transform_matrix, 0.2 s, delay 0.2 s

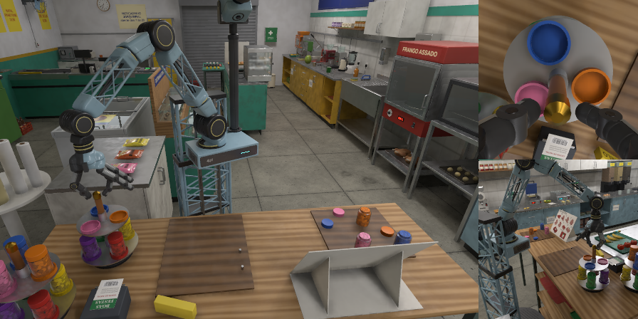R 325 -581 311, 0 0 -100, 14 99 0, 35, tips 0 -30 176, 30 124 157, 0 28 178, -30 124 157. Base. Camera 1375 -521 899, -79 42 -45, 47 88 0
matrix: -0.990 0.142 -0.002 0.325 0.142 0.990 0.000 -0.581 0.001 0.000 -1.000 0.311; gripper: 0.035; thumb: 0.000 -0.030 0.176; index: 0.030 0.124 0.157; middle: 0.000 0.028 0.178; ring: -0.030 0.124 0.157
base: 0.000 0.000 0.000

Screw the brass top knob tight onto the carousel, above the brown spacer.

matrix: -0.992 0.123 -0.003 0.324 0.123 0.992 0.000 -0.581 0.003 0.000 -1.000 0.311; index: 0.030 0.125 0.158; ring: -0.030 0.125 0.157
